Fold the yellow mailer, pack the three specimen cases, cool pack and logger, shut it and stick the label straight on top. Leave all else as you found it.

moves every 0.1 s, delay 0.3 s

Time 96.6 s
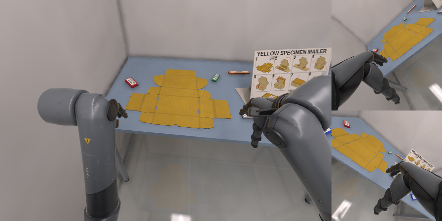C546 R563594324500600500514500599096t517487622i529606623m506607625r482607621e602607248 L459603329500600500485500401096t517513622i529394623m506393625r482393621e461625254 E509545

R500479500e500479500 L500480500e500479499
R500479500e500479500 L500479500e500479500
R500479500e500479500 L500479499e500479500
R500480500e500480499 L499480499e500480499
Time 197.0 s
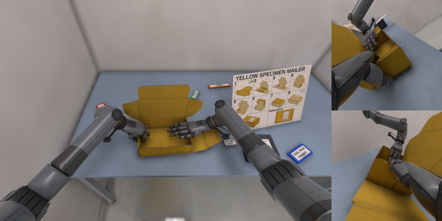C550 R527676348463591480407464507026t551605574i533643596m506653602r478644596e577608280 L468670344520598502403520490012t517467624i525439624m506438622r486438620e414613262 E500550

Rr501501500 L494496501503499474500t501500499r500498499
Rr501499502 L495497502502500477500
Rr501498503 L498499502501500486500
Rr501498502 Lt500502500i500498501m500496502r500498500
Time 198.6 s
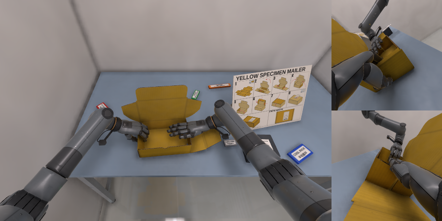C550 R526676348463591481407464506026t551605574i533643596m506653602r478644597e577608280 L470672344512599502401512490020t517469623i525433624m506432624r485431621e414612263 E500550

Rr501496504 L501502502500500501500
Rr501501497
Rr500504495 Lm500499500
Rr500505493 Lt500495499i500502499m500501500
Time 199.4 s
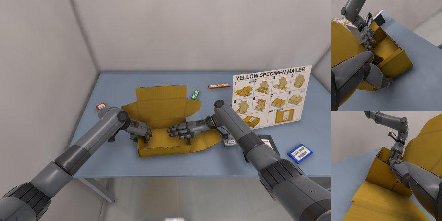C550 R526676348464591481407464505026t551605574i533643596m506653602r478643599e577608280 L469673345498600501401498489016t517467623i525436624m506434624r485432621e415612265 E500550

Rr501502494 L500501502500501497500i499513496m500504499
Rr501503493 L500501502500500495500i499513495m500504498
Rr501501495 L499501502500500493500i499514495m500505498r500501500
Rr501500497 L499501502500500492500t503482493
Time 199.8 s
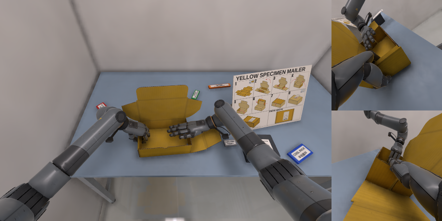C550 R526676348463591481407464506026t551605574i533643596m506653602r478645597e577608280 L468673344500600501401500490006t517460621i525438624m506437623r486434620e414612264 E500550

Rr501501498 L498501501500500491500i499515495m500506498
Rr501501499 L498501501501500491500
Rr501501500 L498501501501500491500i499516494m500507498r500502500
Rr501500502 L498501502500500492500
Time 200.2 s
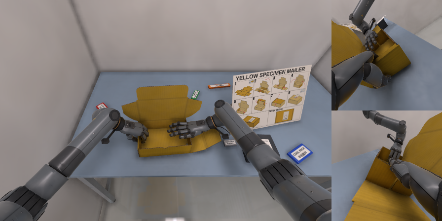C550 R526676348463591480407464507026t550605574i533643596m506653602r478646591e577608280 L467673344512599502401512489005t517458621i525438624m506436623r486435620e413612262 E500550

Rt500501500r501499502 L498501502500500495500
Rr501499503
Rt500500499r501499503
R502513496t499500500r501499503
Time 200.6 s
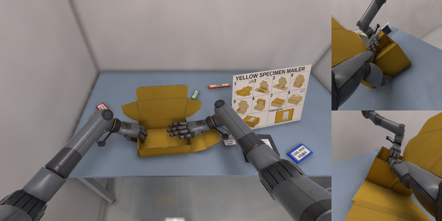C550 R526676348463591480407464506026t551606574i533643596m506653602r478646592e576608280 L467673344521598503403521489005t516459621i525438624m506437624r486435620e413613261 E500550

Rt501499500r501499503
Rt506498500r501499502
Rt507497500r501498503 Lt504483493i499516494m500507497r500503499
Rr501497504
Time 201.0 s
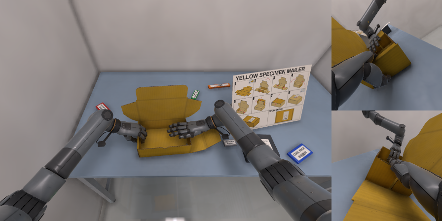C550 R526676348463591481407463506025t549606573i533643596m506653602r478647594e577608279 L467673344521598503403521489005t516459621i525438624m506437624r486435620e413613260 E500550

Rr501497504 L498500502
Rt506498501r501497503 L498503501
Rt506498501r501498502 L498505501
Rt503499501r501499501 L499506502
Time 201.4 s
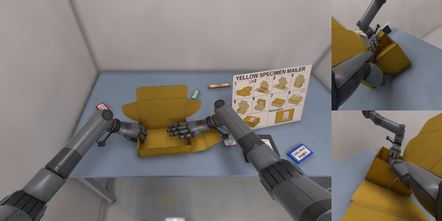C550 R526676348463591481407464506027t552605573i533643596m506653602r478644598e576608280 L467674344521598503403521489005t517459621i525438624m506437624r486436620e413613261 E500550

Rt501499501r501500500 L499506502500501497500
R504514496r501500500 L500508502
Rt501500500r501501500 L500509502
Rt501500500r501501500 L499509501499500498500
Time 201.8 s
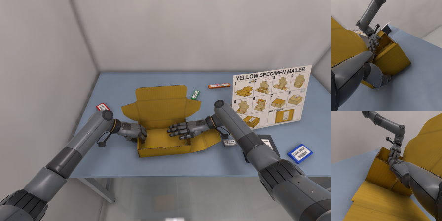C550 R526676348463591481407464506027t553604574i533643596m506653602r478643599e576608280 L467674345522597503403522490004t517459621i525439624m506438624r486436620e414613262 E500550

Rr501500500
R504514497r501499500
Rr501496504
Rr501502497
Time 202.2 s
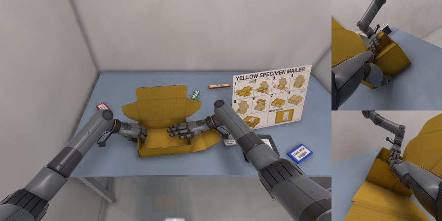C550 R526676348463591480407464506026t552605574i533643596m506653602r478644598e576608281 L467675345522597503403523490004t517459621i525439624m506438623r486436620e414613262 E500550

Rr501503495 Lt504484494i499514495m500507497
Rr500505493
Rr501504494 L500510502
Rr501503494 L500512502499500499500i499515494
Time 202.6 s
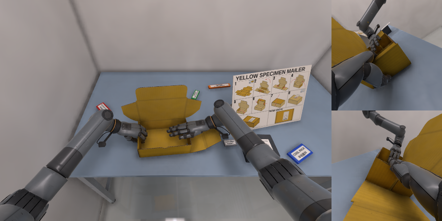C550 R526676348464591481407464505026t552605574i533643596m506653602r478641601e576608281 L467674345522597503403522490004t517459621i525439624m506438623r486436620e414613262 E500550

R504514497r501503495 L500514502t503480491i499512496m500504498r500501500
Rr501502495
Rr501502495
Rr501502494
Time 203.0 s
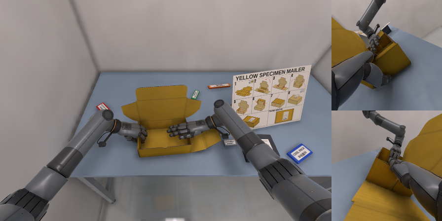C550 R526676349464591480407464506026t552605574i533643596m506653602r478643598e576608281 L467675345522597504403522490004t517459621i525440624m506438623r486437620e414613263 E500550

Rt502499500r501503493 L500513502499501499500
Rr501502495
Rr501500497 L500513502499500499500
Rt502499501r501501498
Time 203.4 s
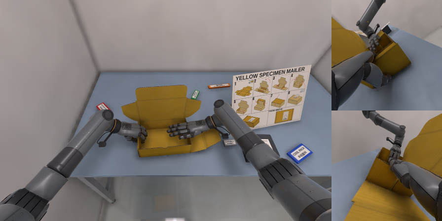C550 R526676349464591480407464506026t551605574i533643596m506653602r478646593e576608281 L467675345521598503403522490004t517459621i525439624m506438623r486437620e414613263 E500550

Rr501500499
Rr501500500 L500512501499500499500t502487495i499508497m500503499
R503514498r501500502 L501510502499500501500t500497499i500502500m500501500r500501500
Rr501500502 L503507502499500503500t500501500i500499500m500499500r500499500
Rr501499503 L504503502499500503500t500501500i500499500m500499500r500498500
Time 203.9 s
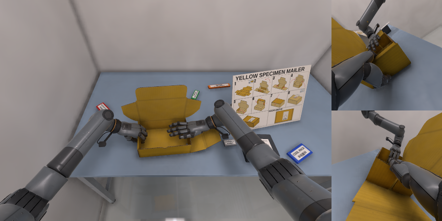C550 R526676349463591480407464507026t551605574i533643596m506653602r478646590e576608281 L467675345521598503403521490004t517459621i525439624m506438623r486437620e414613262 E500550

Rr501499503 L504500502499500503500t500501500i500498500m500498500r500497500
Rr501499503 L504498502499500504500t500501500i500498500m500498500r500497500
Rr501499502 L504498502499500505500t500507501i500495500m500495500r500496500
Rr501499502 L503498503499500505500t501510501i501494500m500494500
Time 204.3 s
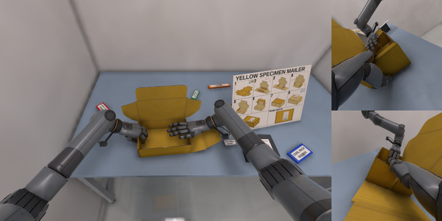C550 R526676348463591480407464507027t552605574i533643596m506653602r478646593e577608280 L468675344517599503402517489009t516462622i525437624m506436624r486435620e414613262 E500550

Rt501500500r501498502 L502499503499500504500t501511501i501494500m500494500r500499501
Rr501498503 Lm500498501
Rr501498503 Lt500503501i500500501m500500501
Rt501499500r501498503 Li500503500m500503500
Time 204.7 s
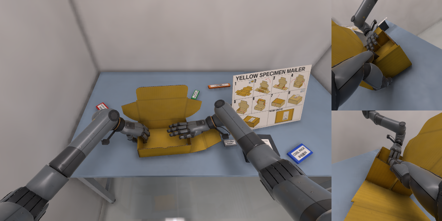C550 R526676348463591480407464506027t552605574i533643596m506653602r478646595e577608280 L469673345510599501401510489024t517471623i526431624m506430624r485431620e414612263 E500550

Rt499500500r501498503 Lt500499500m500503500
Rt501499500r501499502 Lm500502500
Rr501499501
Rr501498502
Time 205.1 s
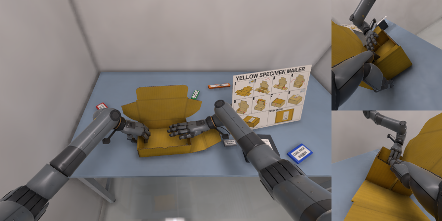C550 R526676348463591481407464506026t552605574i533643596m506653602r478644598e577608280 L469673344509600501401509489029t517476624i526431625m506430624r485431621e414612263 E500550

R502513495496501500500t501500501r501498502
R501511494493501499500r501500500 Lm500501500
R501510494491500499500r501501499
R501510495r501501498
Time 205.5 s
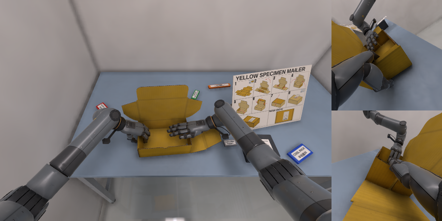C550 R526676348463591480407464506027t552605574i533643596m506653602r478642599e577608280 L469673344509600501401509489028t517475623i526431624m506431625r485431621e414612263 E500550

Rt501499500r501501498
Rr501501499
Rt501499499r501500500
Rt502500499r501500501
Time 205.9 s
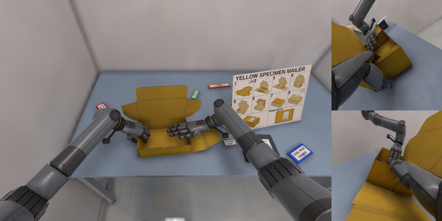C550 R526676347464590476407464507027t553605574i533643596m506653602r478643598e576608280 L468673344509600501401509489027t517475623i526431624m506431625r485431621e413612263 E500550

Rt501500500r501500500
Rt502500500r501500500 Lm500502499
Rt499500500r501500500
R501510497494501499500r501500500
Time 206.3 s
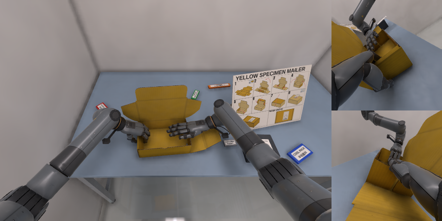C550 R526676347464590477407464507027t554604574i533643596m506653602r478644597e576608280 L468673344509600501401509489027t517475623i526431624m506431625r485431621e413612263 E500550

R501510498493501499500r501500501
R501509500r501499501
R501509500494500499500r501499501
Rt503500500r501499501 L500502502
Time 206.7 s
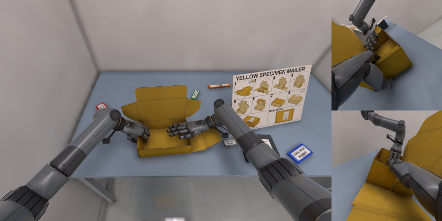C550 R525676347464590475407465508027t553604574i533643596m506653602r478645596e576607281 L468673344509600501401509489027t517475623i526431624m506432624r485431621e413612263 E500550

Rt504499500r501500500
Rt502499500r501500501 Lm500501500
Rt502499500r501500501
Rt499500500r501500501
